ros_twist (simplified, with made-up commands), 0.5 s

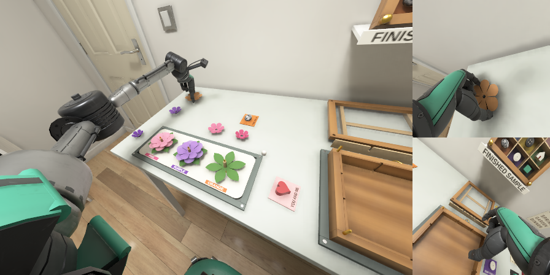R 481 -216 970, 0 0 -100, 100 -1 0, 57, tips 15 -2 124, 15 96 125, 6 43 74, -10 40 66, -22 39 59. L 721 482 835, 2 -1 -100, -85 -52 -1, 45, tips 15 -5 125, 14 -85 125, 7 -43 74, -9 -40 66, -21 -39 60. Base. Head 31 30. Camera 202 47 1164, 57 45 -69, 50 -86 -15

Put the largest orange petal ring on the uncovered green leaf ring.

right_twist: {linear: {x: 0.000, y: 0.000, z: 0.000}, angular: {x: 0.00, y: 0.00, z: 0.00}}
right_gripper: {position: 0.057}
right_thumb: {thumb_x: 0.000, thumb_y: 0.000, thumb_z: 0.000}
right_index: {index_x: 0.000, index_y: 0.000, index_z: 0.000}
right_middle: {middle_x: 0.000, middle_y: 0.000, middle_z: 0.000}
right_ring: {ring_x: 0.000, ring_y: 0.000, ring_z: 0.000}
right_little: {little_x: 0.000, little_y: 0.000, little_z: 0.000}
left_twist: {linear: {x: -0.046, y: -0.054, z: 0.046}, angular: {x: 0.00, y: 0.01, z: -0.25}}
left_gripper: {position: 0.042}
left_thumb: {thumb_x: 0.001, thumb_y: 0.000, thumb_z: 0.000}
left_index: {index_x: 0.003, index_y: 0.008, index_z: 0.000}
left_middle: {middle_x: 0.000, middle_y: 0.000, middle_z: -0.005}
left_ring: {ring_x: 0.000, ring_y: 0.000, ring_z: -0.005}
left_little: {little_x: 0.001, little_y: -0.002, little_z: -0.004}
cmd_vel: {linear: {x: 0.000, y: 0.000}, angular: {z: 0.000}}
head: {pan: 0.00, tilt: 0.00}
